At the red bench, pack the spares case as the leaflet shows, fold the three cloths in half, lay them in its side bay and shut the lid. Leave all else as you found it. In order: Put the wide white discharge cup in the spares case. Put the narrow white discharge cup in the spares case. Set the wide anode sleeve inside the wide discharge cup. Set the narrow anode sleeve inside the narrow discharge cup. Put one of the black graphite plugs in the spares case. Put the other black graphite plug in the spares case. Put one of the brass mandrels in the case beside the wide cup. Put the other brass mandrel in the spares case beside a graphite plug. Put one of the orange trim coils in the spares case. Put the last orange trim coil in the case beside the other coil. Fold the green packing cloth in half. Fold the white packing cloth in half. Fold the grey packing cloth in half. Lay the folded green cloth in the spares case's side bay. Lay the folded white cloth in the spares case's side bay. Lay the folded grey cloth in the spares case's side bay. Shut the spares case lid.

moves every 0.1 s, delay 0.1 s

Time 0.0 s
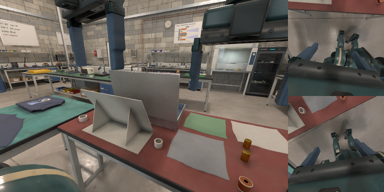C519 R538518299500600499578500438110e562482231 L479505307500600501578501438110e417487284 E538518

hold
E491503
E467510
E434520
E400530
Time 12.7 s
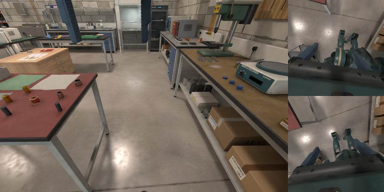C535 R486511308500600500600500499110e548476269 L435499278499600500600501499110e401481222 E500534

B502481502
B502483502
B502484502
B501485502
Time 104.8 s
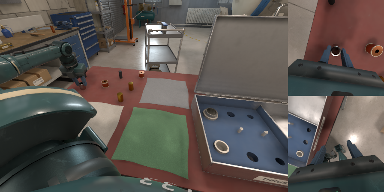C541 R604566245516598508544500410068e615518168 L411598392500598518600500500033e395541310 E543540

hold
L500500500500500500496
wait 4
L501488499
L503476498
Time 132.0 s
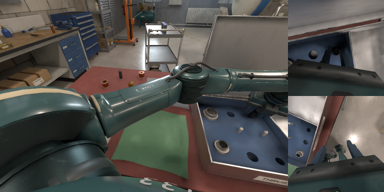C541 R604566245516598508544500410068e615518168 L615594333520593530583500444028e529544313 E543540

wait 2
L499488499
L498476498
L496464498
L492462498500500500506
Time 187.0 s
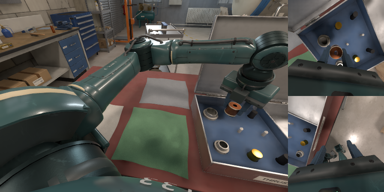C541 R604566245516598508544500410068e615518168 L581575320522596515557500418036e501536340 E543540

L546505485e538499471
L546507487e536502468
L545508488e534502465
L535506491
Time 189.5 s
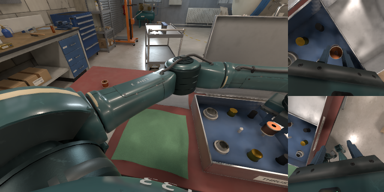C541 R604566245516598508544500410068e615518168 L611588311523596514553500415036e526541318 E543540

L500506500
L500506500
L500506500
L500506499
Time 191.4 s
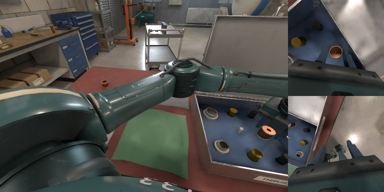C541 R604566245515598508544500410068e615518168 L611589311523596514552500415044e526541318 E543540

L494461503500499500508
L485469508500497500500
L474479513500495500500
L465490517499493501500
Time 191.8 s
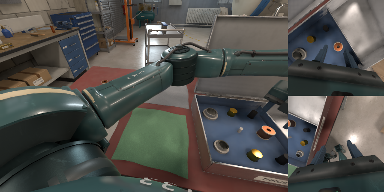C541 R604566245515598508544500410068e615518168 L605576314522596515556500417052e521535323 E543540

L459496519499492501500e468499531
L456500520499492501500e463498531
L455501521500493501500
L455501521499492501500
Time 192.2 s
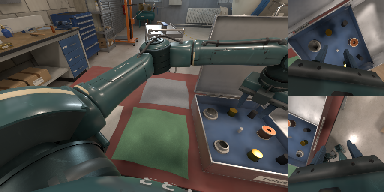C541 R604566245515598508544501410068e615518168 L589574321520597516564500423052e511534333 E543540

L455501521499492501500
L455501521499492501500
L455500521499492501500
L456500520499492502500
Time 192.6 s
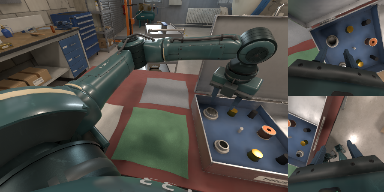C541 R604566245515598508544501410068e615518168 L570574330518597518572499431052e494535343 E543540

L455500521499492502500e457500512
L455501521499492501500e457499509
L456501521499492501500
L456501521500492501500
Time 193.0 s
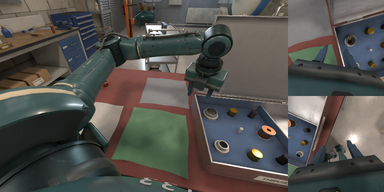C541 R604566245515598508544500410068e615518168 L549575340514597518581499441052e471536349 E543540

L456500521500493501500
L456501521499493501500
L456502522499493501500
L456502522499494501500
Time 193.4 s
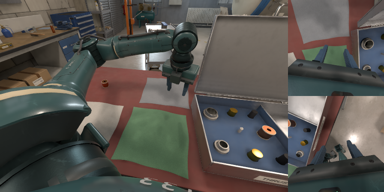C541 R604566245515598508544501410068e615518168 L532575347512597519586500449052e457538350 E543540

L456502522499494501500
L456502522499494501500
L456502522499494501500e460501486
L456502522499494500500e461498483
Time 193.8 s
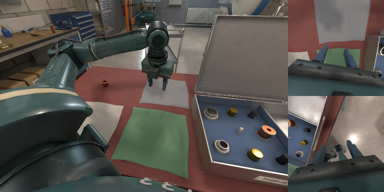C541 R604566245515598508544500410068e615518168 L511576358509598518590500457052e434540345 E543540

L456503522500494500500
L456503522500494501500
L457502522499494501500
L457502522499494501500
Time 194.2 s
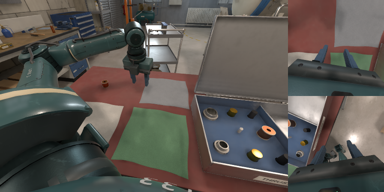C541 R604566245515598508544500410068e615518168 L495577366507598518593500464052e423540339 E543540

L457503522499494501500
L456503522500494500500
L457502522500494500500
L456502522499494501500
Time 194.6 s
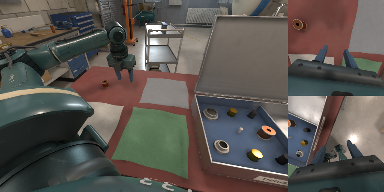C541 R604566245515598508544500410068e615518168 L474578377506598518596499473052e410541329 E543540

L457503522499494501500
L456503522499494501500
L457503522500494501500
L459507524500495500500
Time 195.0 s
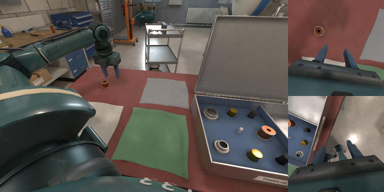C541 R604566245515598508544500410068e615518168 L458580385503599517598500481052e406541325 E543540

L463510526500495500500
L472510521
L483507514500498501500
L492504507
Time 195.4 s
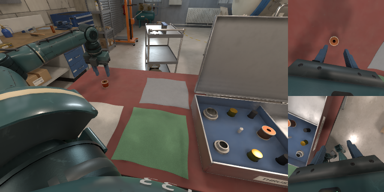C541 R604566245516598508544500410068e615518168 L444583395502599516599500487052e404540323 E543540

hold
L500500500501500500500
hold
hold
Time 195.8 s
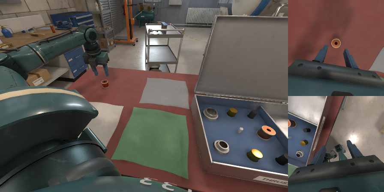C541 R604566245516598508544500410068e615518168 L443584395502598517599500487052e404540323 E543540

L501507502500500500496
L501514503
L501521504
L500524504
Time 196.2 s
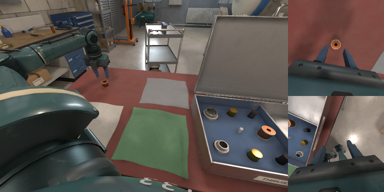C541 R604566245516598508544500410068e615518168 L443589396502598517599500487048e404540323 E543540

L500527505
L500526505
L501520503
L501513502
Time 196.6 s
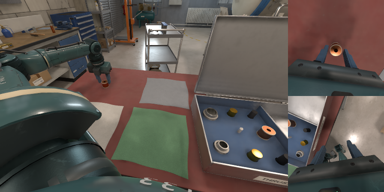C541 R604566245516598508544500410068e615518168 L443598398502598517599500487048e405541324 E543540

L500507501
hold
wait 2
L500499500500500500496
hold
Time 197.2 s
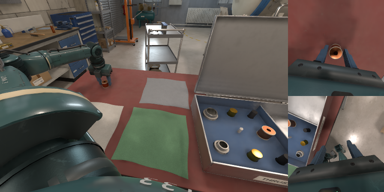C541 R604566245516598508544500410068e615518168 L443601399502598517599500487048e406541325 E543540

hold
L500500500500500500496
hold
L500500500500500500496
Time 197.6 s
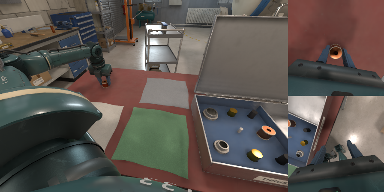C541 R604566245516598508544500410068e615518168 L443601399502598517599500487040e406541325 E543540

hold
L500500500500500500496
hold
L500500500500500500496
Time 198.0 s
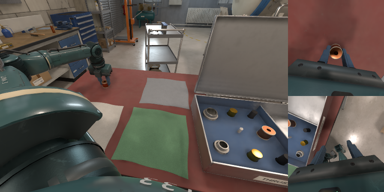C541 R604566245516598508544500410068e615518168 L443601399502598517599500487035e406541325 E543540

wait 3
L501489499
L502476496
L505465493
L510463490
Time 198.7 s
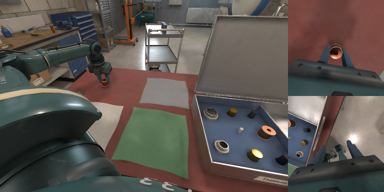C541 R604566245516598508544500410068e615518168 L444594397502598517599500488035e405540324 E543540

L520471486500502500500
L530482481500505500500
L538489478500506500500
L541493476499506500500
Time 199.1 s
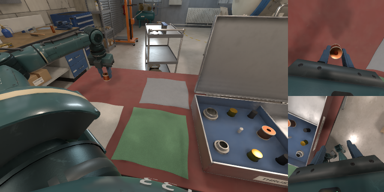C541 R604566245516598508544500410068e615518168 L452584392502598517599500484035e405540324 E543540

L542495476499506500500
L542496475500506500500
L542495475500505500500
L542495475500505500500
